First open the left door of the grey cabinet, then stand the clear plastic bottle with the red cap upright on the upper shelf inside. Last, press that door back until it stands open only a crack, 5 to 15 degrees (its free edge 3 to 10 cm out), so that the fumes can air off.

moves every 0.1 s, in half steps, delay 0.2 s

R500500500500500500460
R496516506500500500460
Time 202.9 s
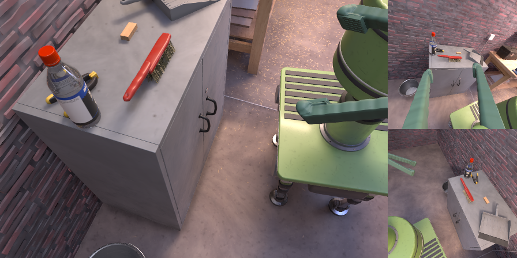C557 R545581332434550557544465582140e623472350

R490542516498500501460
R484566526496500502500
R482580534496502502460
R481588537496502500460
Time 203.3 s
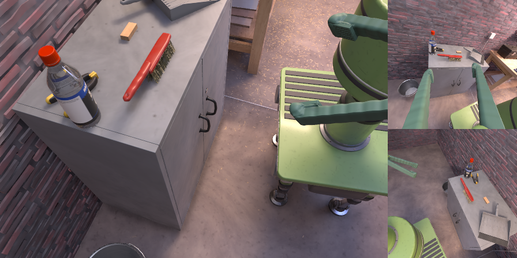C557 R543589336434550556545466583128e621474347

R479592538496500500460
R480594540496500500460
R482594539494500501460
R480592540494500501463
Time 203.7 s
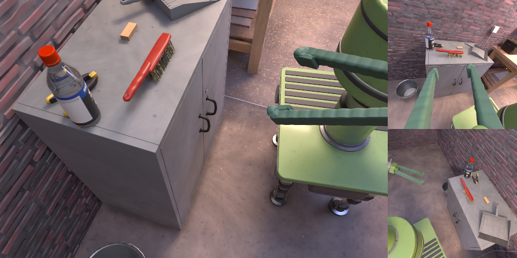C557 R538610344434550556546468583092e612483338

R481592541494500501500
R481592541494500501500
R483592540496500500500
R483592540496500500500
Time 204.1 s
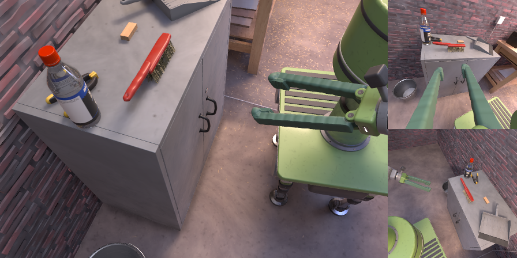C557 R533631353434551555547472584057e601495331

R483592542493500499500
R483592542493498499500
R484592544494498501500
R483592542494500501500
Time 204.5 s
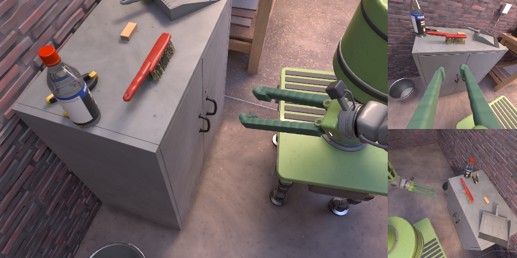C557 R529651363434553553548475584055e589511326

R483590542492500502500
R484590544492498502500
R487592545492498502500
R489592544492498502500
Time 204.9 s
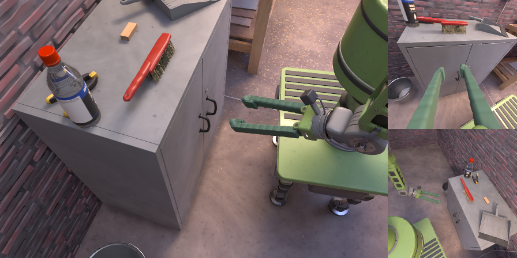C557 R525672373433554551548480585055e576531326

R490590546492498502500
R490590546492498502500
R490590546492498502500
R488590547490496503500
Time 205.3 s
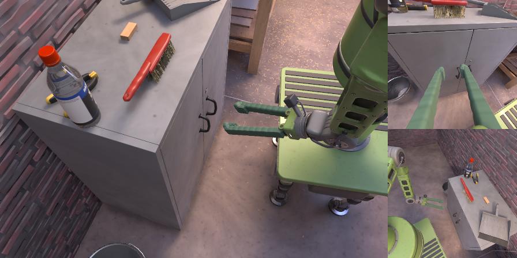C557 R523693383432556547548485586055e565552331

R489590548490496503500
R491590548490496503500
R492590547491496505500
R492586545491498505500
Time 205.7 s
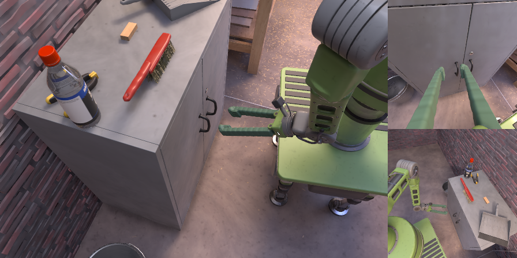C557 R520713394430557543547492588055e556573344

R491578540490498503500
R494564532492496502500
R494548523
R493532513496498502500
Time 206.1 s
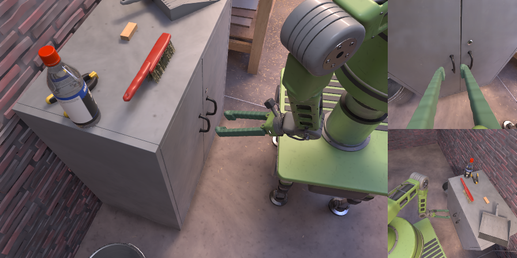C557 R518731403427557538546499589055e552591359

R496516505
R499506503499500498500
hold
hold
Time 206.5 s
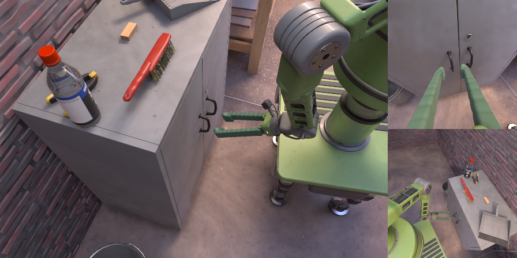C557 R517736405427557537545500589055e552596363

R496502502500500500460
R479516511500500500460
R458532519500500500460
R449538524
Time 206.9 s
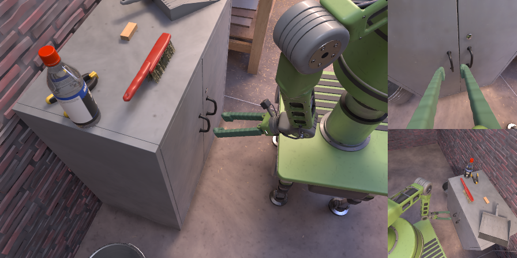C557 R515737406427557537545500589055e551596366

R454536524
R461530520500498500460
R472522515499498498460
R484510508497500499467
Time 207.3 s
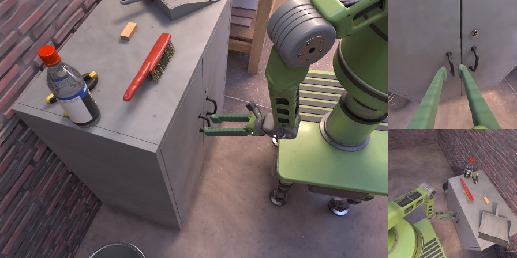C557 R504745410427557537545499589033e550602375

hold
R500500500500500500500
hold
hold
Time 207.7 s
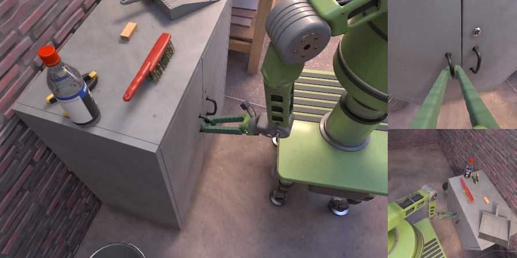C557 R502746412427558537545500589008e550603378

hold
R513500491
R528500481
R544500471499500498500
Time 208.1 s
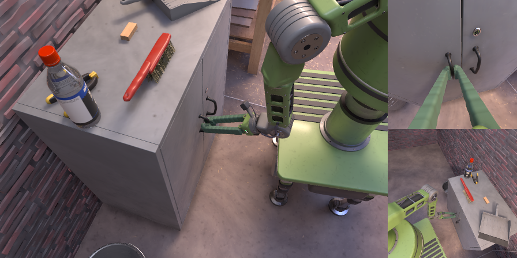C557 R503746411427557537545500589008e550603377

R552500462
R561500453499500498500
R567500443497502499500
R568500431
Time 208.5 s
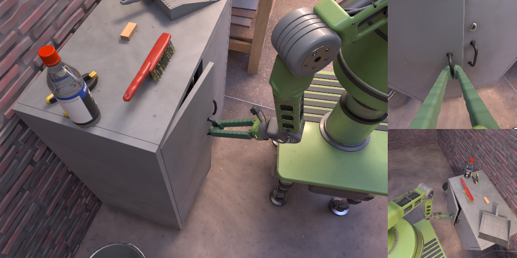C557 R514746404428558538546499589007e555604365

R568500422497500499500
R566500414497500499500
R562500410497500499500
R553500406
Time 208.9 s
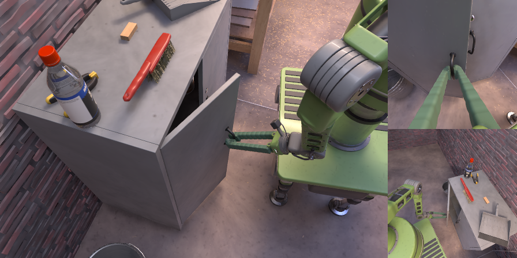C557 R530746388429559539548499588007e570605340

R546500402499498498500
R540500398
R532500396498498496500
R525500395500498496500
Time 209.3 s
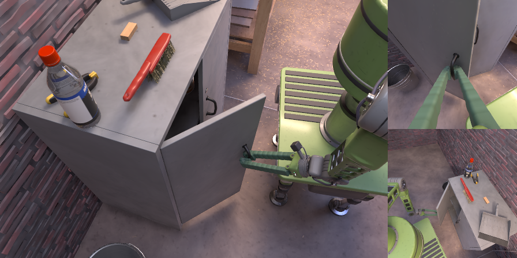C557 R540746367429558540549501587007e591603321

R518500394500498496500
R510500392
R502500394
R494500400
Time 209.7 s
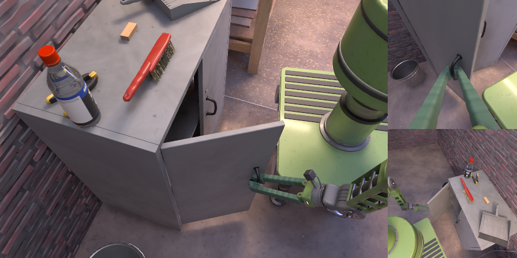C557 R544746343430559541550500586008e604601313

R488500407
R486500420498496496500
R484500434
R487500448
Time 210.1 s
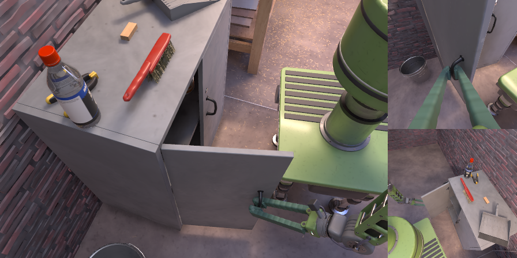C557 R542746323430559540550500587009e608604312

R488500459499496498500
R493500474
hold
hold
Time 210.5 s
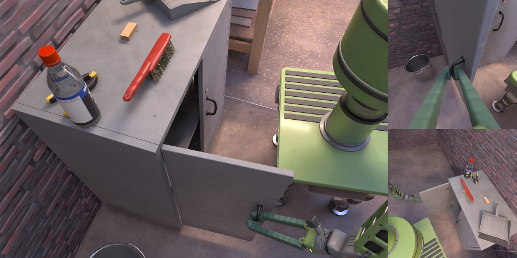C557 R539746315430560540549500587009e609607313

hold
R504500498501498497517
hold
R504500498
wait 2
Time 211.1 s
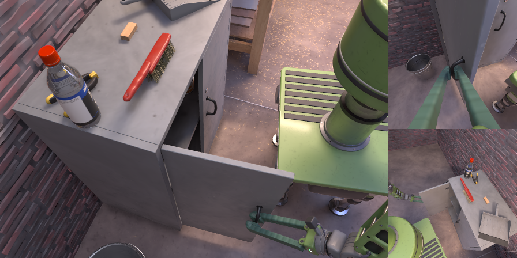C557 R539746315430560539549500587009e609606313

hold
hold
hold
hold
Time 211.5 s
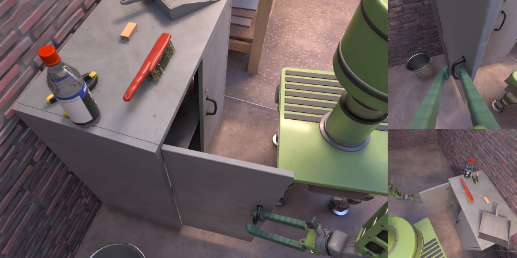C557 R540746315430560539548500588026e609606313

hold
R529498483500500500540
R558492468500500500540
R566466462500500500540
R560440463500502500540
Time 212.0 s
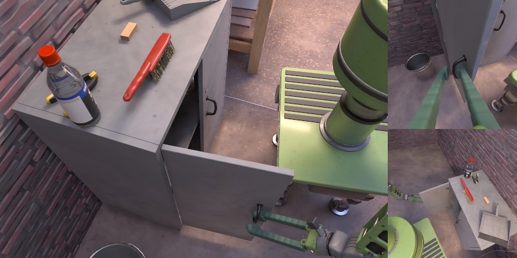C557 R544746312430560538548500588026e614605311

R551418472500504500540
R542408481501504502540
R535402489503504501540
R531398495503504501540
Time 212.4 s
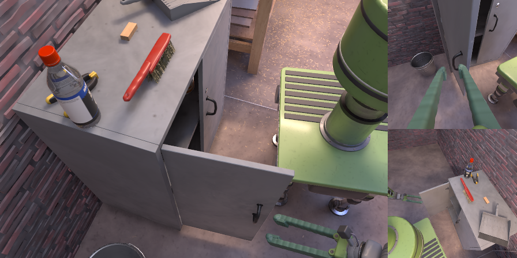C557 R557732305430560538548501587052e622588302

R527396500503504501540
R521396505503504501538
R515396512
R511396517
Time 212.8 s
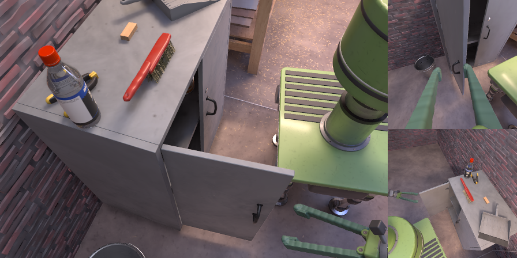C557 R564709304430560539549501587088e626564298

R504396521
R497396524505502502500
R488398529
R480402531
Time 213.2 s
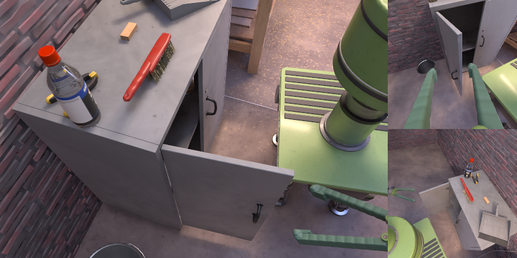C557 R566686308430560539549501587112e627540300

R467408533503500501500
R455412534
R443420534504498503500
R431428533
